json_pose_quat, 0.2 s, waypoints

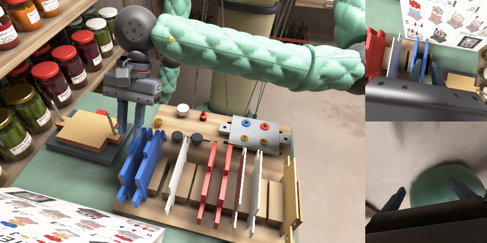R 267 -297 198, -36 34 -87, -87 -46 18, 110. L 840 -80 1033, 48 4 -88, 7 -100 -1, 25. Base. Camera 1115 158 1441, -62 -25 -74, -37 93 -1
{"right": {"position": [0.267, -0.297, 0.198], "rotation": [0.050, -0.816, 0.519, 0.251], "gripper": 0.110}, "left": {"position": [0.840, -0.080, 1.033], "rotation": [0.011, -0.968, -0.034, -0.249], "gripper": 0.025}, "base": [0.000, 0.000, 0.000]}

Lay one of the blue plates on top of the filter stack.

{"right": {"rotation": [0.045, -0.815, 0.522, 0.249]}, "left": {"position": [0.840, -0.080, 1.022], "rotation": [0.013, -0.969, -0.057, -0.241]}, "base": [0.000, 0.001, -0.001]}
